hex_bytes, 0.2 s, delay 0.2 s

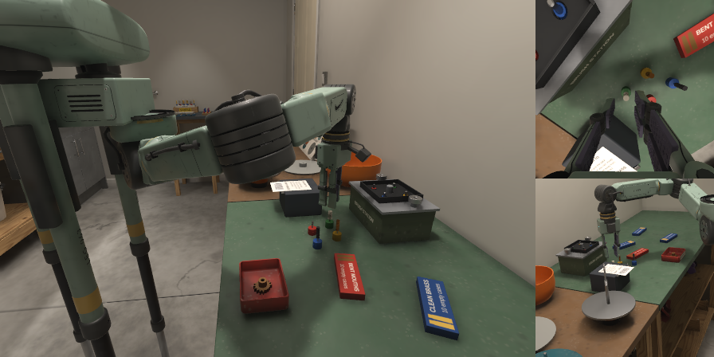R 162 294 649, 0 100 0, -64 0 -77, 31. Base. Camera 382, -1 35 94, 100 2 0

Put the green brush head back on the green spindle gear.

8027FC808800800800BCF800800800
